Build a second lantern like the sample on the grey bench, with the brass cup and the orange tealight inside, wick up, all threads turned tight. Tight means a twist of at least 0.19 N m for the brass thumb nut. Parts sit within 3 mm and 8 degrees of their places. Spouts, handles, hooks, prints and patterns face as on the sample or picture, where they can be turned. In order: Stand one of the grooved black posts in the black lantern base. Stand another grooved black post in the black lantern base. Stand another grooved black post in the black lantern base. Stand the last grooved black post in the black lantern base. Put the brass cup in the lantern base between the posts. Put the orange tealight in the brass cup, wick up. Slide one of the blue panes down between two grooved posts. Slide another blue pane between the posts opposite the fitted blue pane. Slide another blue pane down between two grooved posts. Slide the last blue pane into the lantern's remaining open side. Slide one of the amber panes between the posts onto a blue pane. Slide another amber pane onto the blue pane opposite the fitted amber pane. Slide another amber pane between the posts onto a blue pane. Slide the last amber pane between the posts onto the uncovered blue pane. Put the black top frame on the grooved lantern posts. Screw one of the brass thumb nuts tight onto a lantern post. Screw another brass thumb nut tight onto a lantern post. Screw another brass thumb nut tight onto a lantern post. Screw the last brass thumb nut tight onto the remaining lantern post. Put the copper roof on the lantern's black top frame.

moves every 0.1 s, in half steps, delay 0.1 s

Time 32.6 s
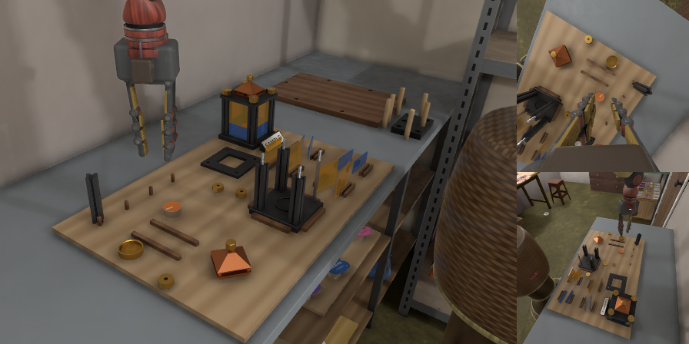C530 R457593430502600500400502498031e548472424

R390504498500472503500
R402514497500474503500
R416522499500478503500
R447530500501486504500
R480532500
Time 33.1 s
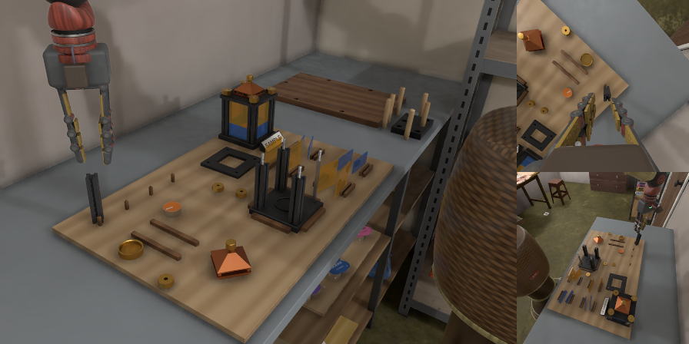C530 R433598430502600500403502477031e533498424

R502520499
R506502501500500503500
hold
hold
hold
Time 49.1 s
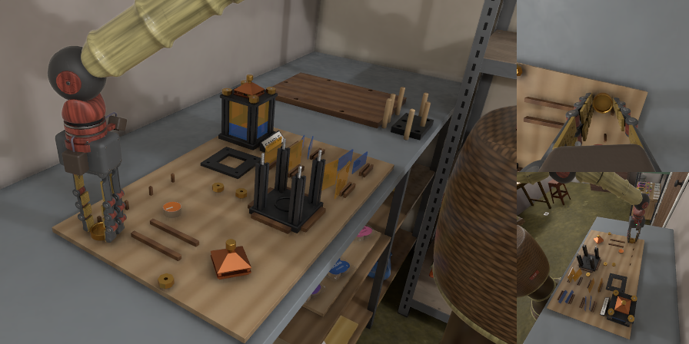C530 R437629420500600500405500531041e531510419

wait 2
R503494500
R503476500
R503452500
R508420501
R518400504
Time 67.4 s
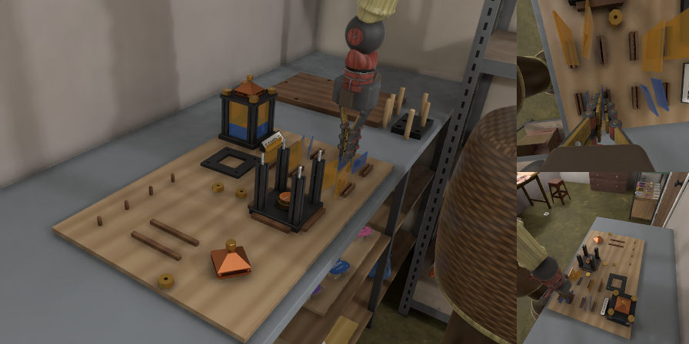C530 R562626493500600500421500562002e590459466

hold
hold
R502494499
R502476499
R502454499
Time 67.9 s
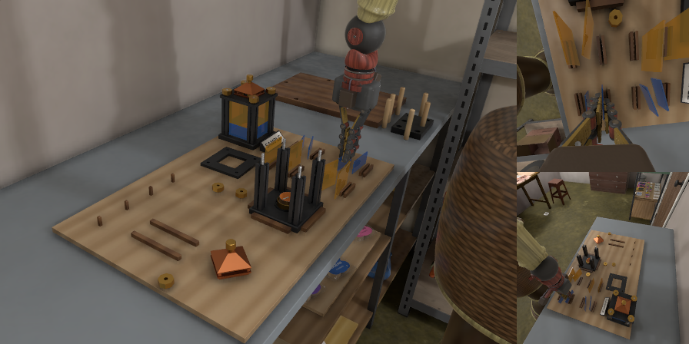C530 R562624492500600500421500562001e590458465

R496426495
R487408487
R470404470500498500500
R455414454498496501500
R438432439497496500500
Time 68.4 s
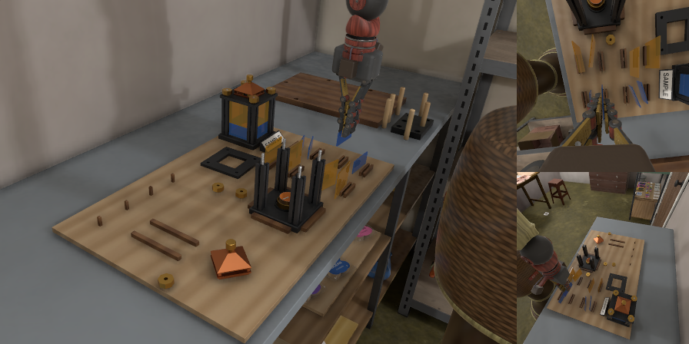C530 R556604487500600501421499561001e598445452

R428446432497496500500
R424458427497496500500
R423460426498496501500
R424462424498496501500
R424462424498496501500
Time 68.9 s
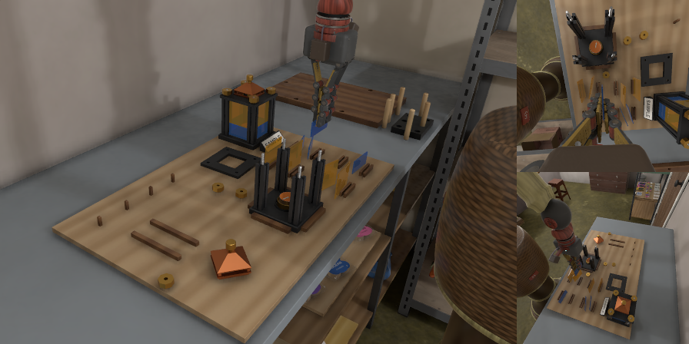C530 R537593469500600501419500558001e595441440

R423460426498496501500
R423464426497496500500
R428476429498496501500
R438492439498496501500
R462512461
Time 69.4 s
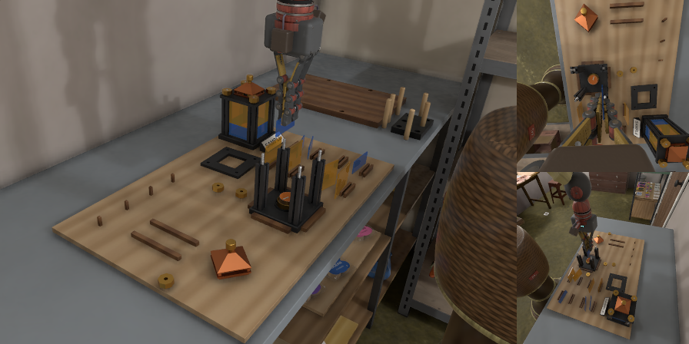C530 R518586451501600502417500555001e588441432

R485524484
R500522497
hold
R503498500498500501500
hold
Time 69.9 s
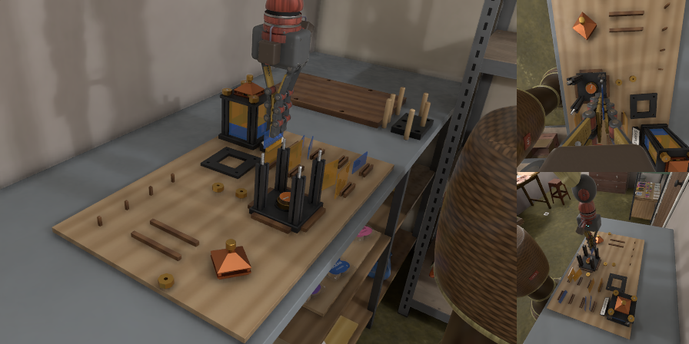C530 R515590449500600500416500555001e585444432

hold
R503508500
R503520500
R506528501
R506526501
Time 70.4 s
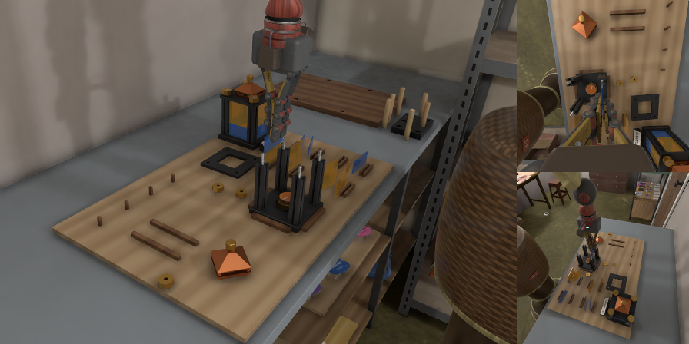C530 R515594449500600500416500555001e582446433

R506522501
R506518501
R503522500
R503530500
R503544500
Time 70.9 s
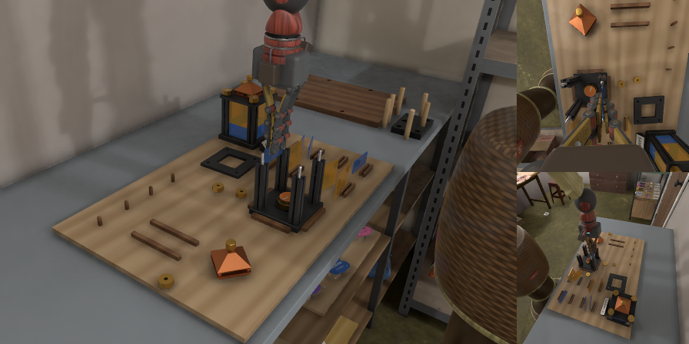C530 R516601449500600500416500555001e578449434

R503554500
R503566500
R503568500
R504560499
R504544499
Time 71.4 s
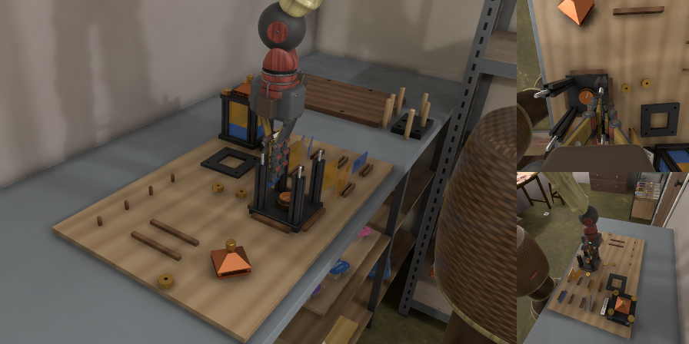C530 R515618449501600500416500555001e569459436

R503526500
R504516499
R503506500
hold
R503500500
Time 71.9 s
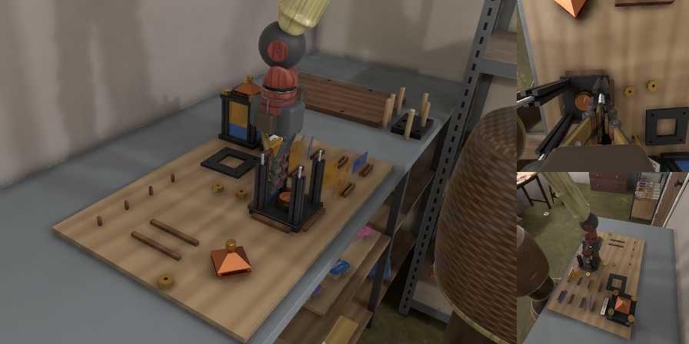C530 R515622449500600500416500555001e567462437

hold
R503500500500500500510
R503500500500500500507
hold
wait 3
R503492500
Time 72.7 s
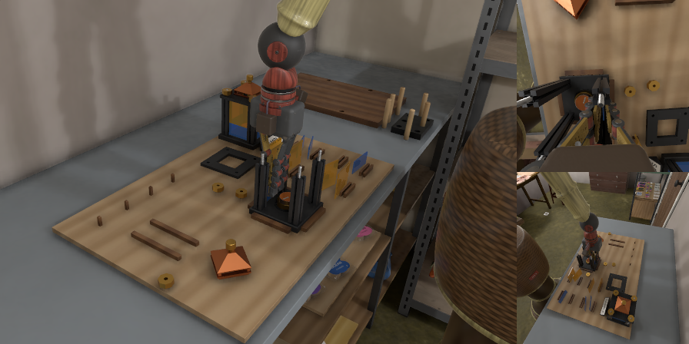C530 R515623449500600500416500555013e567463437

R504474499
R503452500
R503424500
R506404501
R512392509
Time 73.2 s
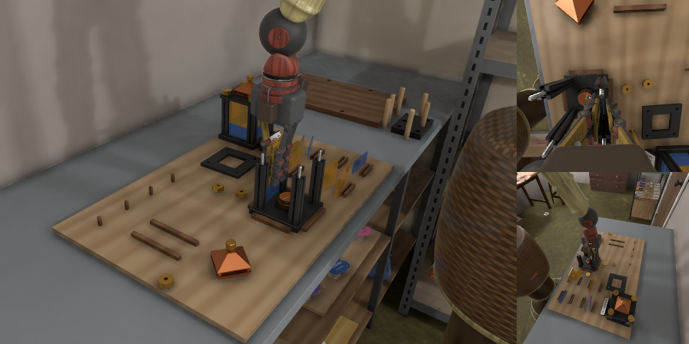C530 R516612449500600500416500555013e574454435

R527396519500500500504
R552422538500502500500
R575458556
R590498565499504498500
R591522566
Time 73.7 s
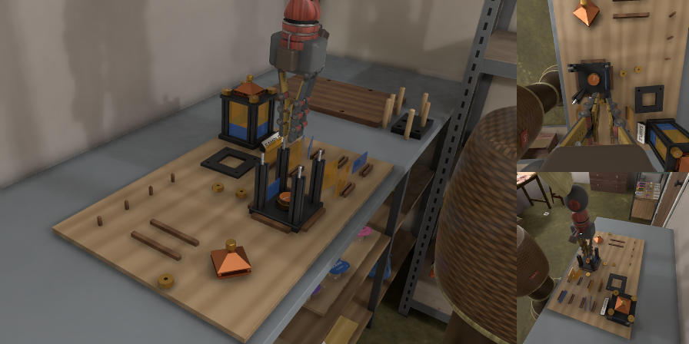C530 R527594458499600500417499556017e591442437

R590534565
R590534565502502499500
R592534563
R593534565502504499500
R591536566
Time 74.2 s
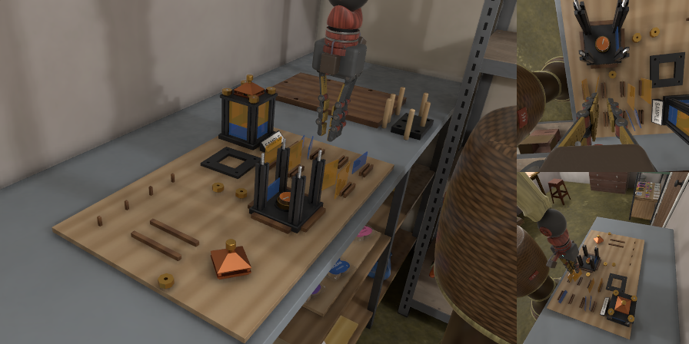C530 R549602474499600499418500557017e597444447

R588536566
R582542558503502498500
R569550548
R545550529
R520540513
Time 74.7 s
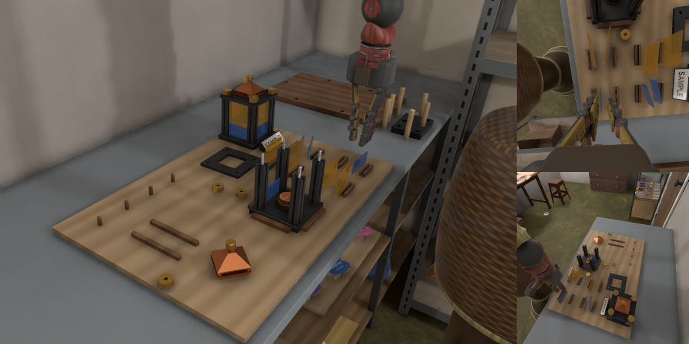C530 R569614489500600500419500559017e599450460

R505522504
hold
hold
R503498498
R503500500
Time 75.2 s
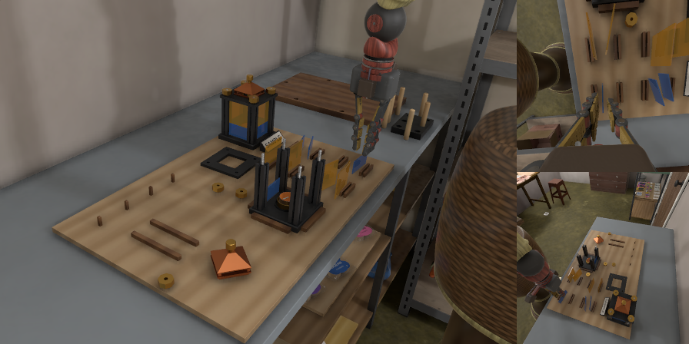C530 R570618490500600500419500559017e598452461

R503514500500504500500
R502526503
R503534500500504500500
R501528502
R503516498
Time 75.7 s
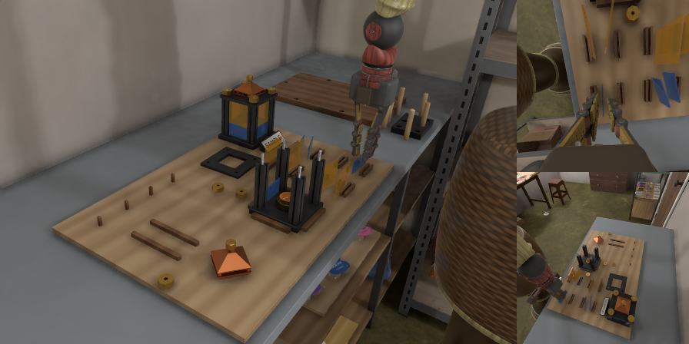C530 R570624490501600500421500561017e594457465

Re488504517
hold
R503498500500500500483
hold
hold
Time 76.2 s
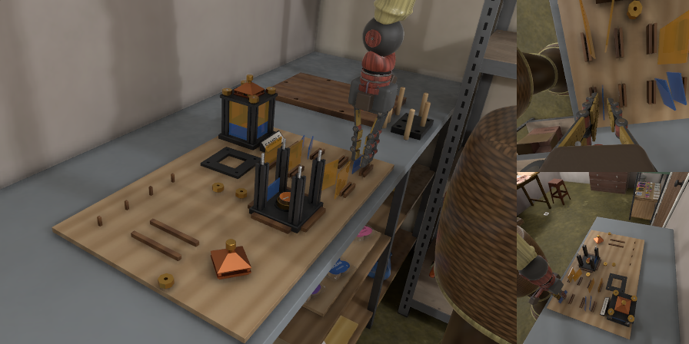C530 R570626490500600500421500561017e593457466

hold
hold
hold
hold
hold
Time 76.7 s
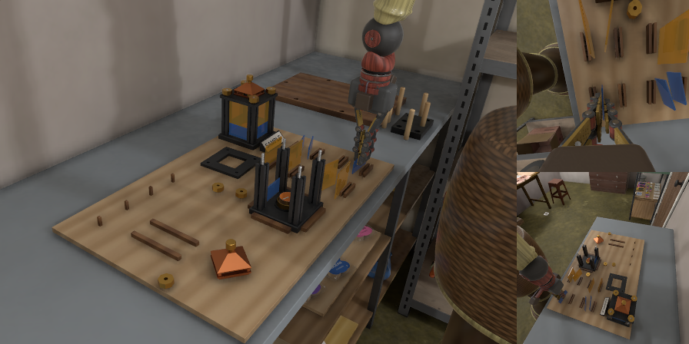C530 R570626490500600500421500561002e593457466

hold
hold
R503492500
R503476500
R500454497
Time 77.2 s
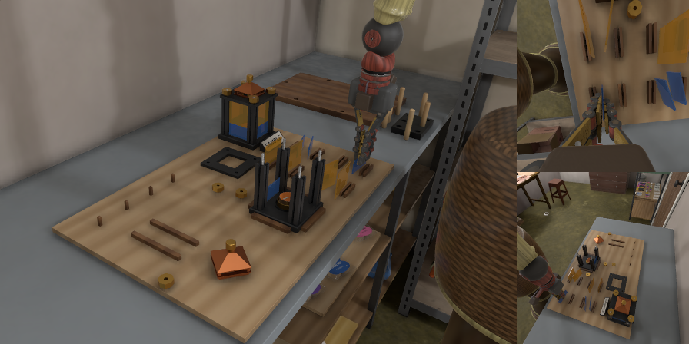C530 R570625490500600501421500561001e594456465

R495428486
R482410473498498501500
R465412451
R452426431500496500500
R442440418499496498500
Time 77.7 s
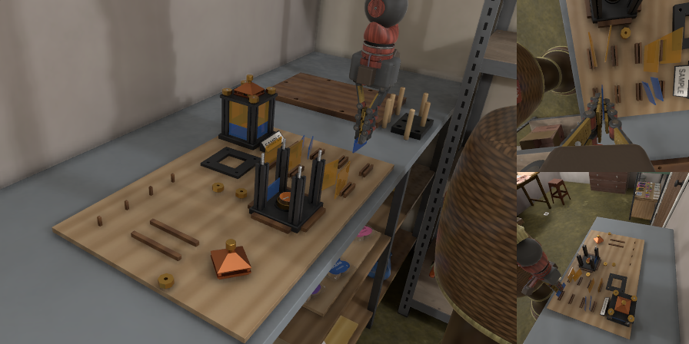C530 R565607483500600501420499560001e601443450

R438444416497496500500
R438446416496496501500
R440446415
R441444414498496501500
R440444415498496501500
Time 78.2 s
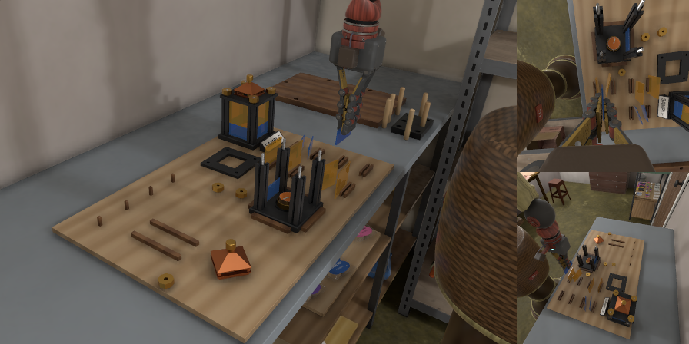C530 R549593462500600501419500558001e602436435

R439446413
R438452416496496501500
R446482423
R454514437
R475536461498498501500
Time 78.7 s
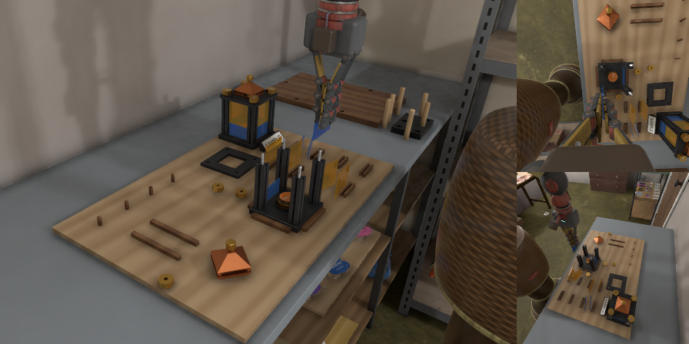C530 R534584441501600501417500555001e599435427

R491536485
R503524498
hold
hold
hold
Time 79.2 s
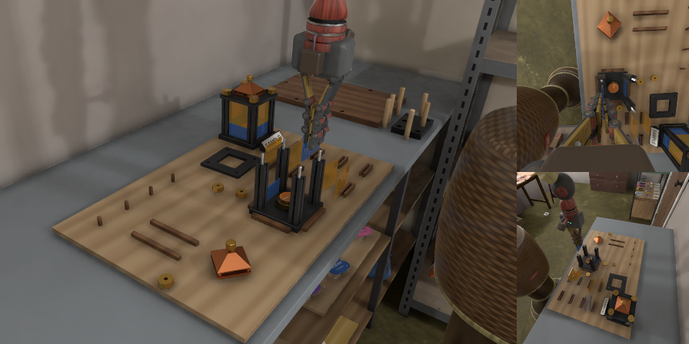C530 R532590438500600500416500555001e595438427

hold
hold
R503510500
R503522500
R504528502
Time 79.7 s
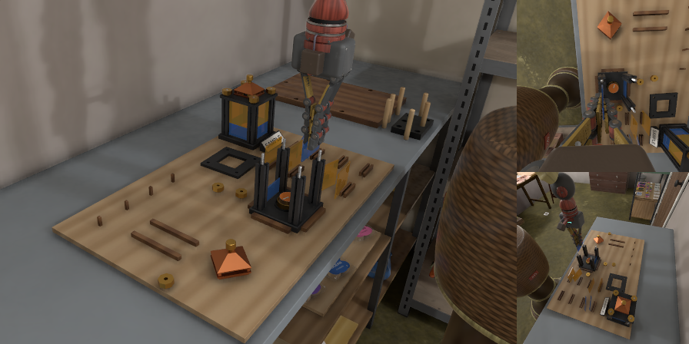C530 R532592438500600500416500555001e593439427

R503526500500502500500
R503522500
R504518499
R504522499
R503530500
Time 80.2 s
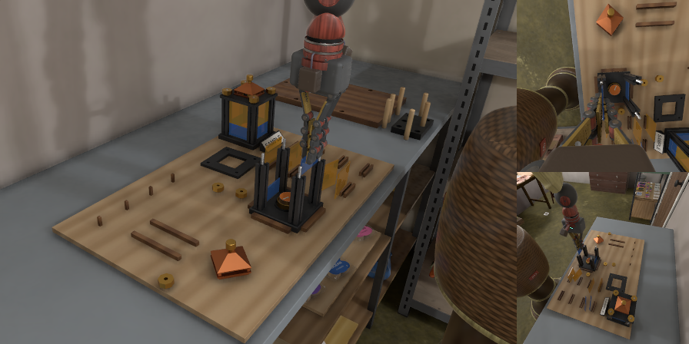C530 R532599438500600500417500555001e588443428

R503542500
R503552500
R504566499
R503570500
R504562502
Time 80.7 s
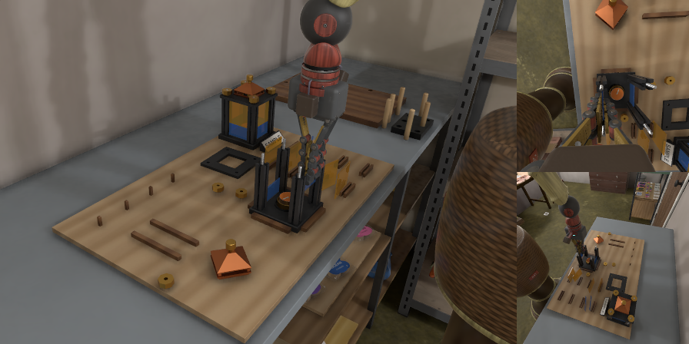C530 R532613438501600500417500555001e578452430

R503544500
R504526499
R504516499
R503506500
hold
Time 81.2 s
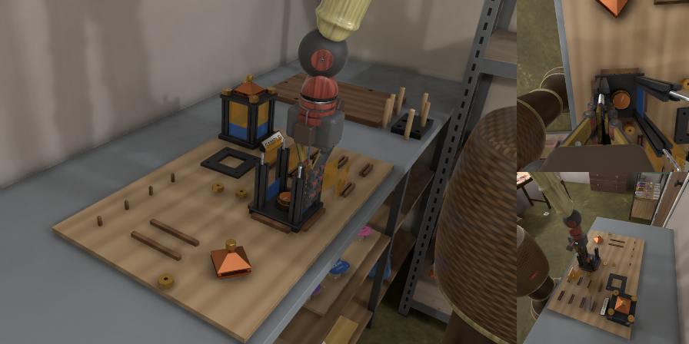C530 R532622438500600500417500555001e573457431

hold
R503500500500500500510
R503500500500500500507
hold
hold
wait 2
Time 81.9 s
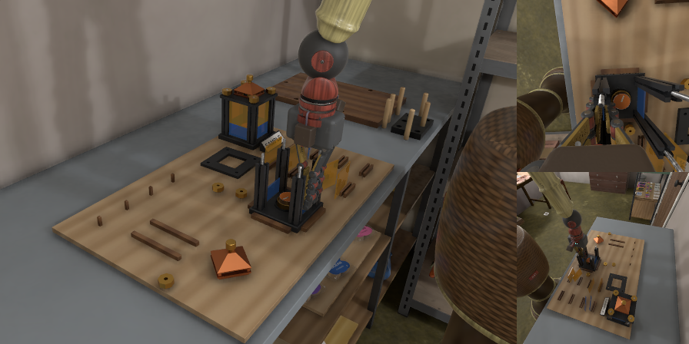C530 R532623438500600500417500555013e572457431

R503484500
R503464500
R500436500
R503412500
R503396508
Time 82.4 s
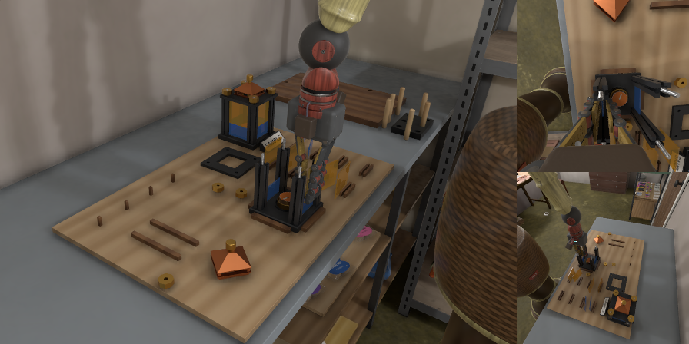C530 R532614438500600500417500555013e580450429

R505390524
R509408551500494500503
R514444580499486498503
R516482603499482498503
R518512612500482500503
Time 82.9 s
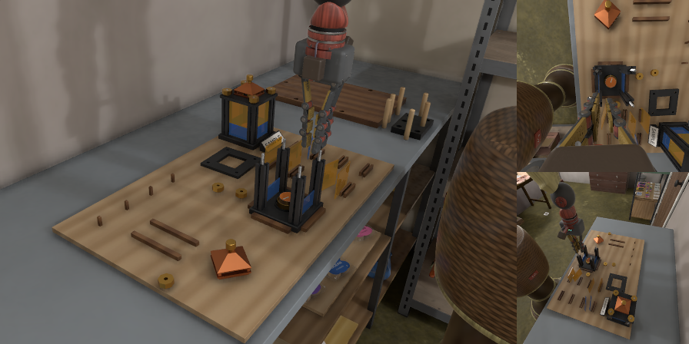C530 R534594450500600500414500550013e593440434

R518530612502482499497
R520536611502484499500
R518536609503484500500
R521536610503484500500
R521536610503482500500
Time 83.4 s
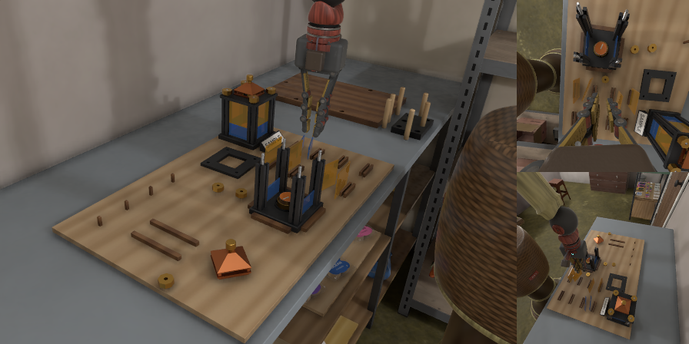C530 R537602478500600499407500537010e589447450

R520536611503482500500
R518540605503484500500
R516548593503486500500
R514550567503490500500
R510546535
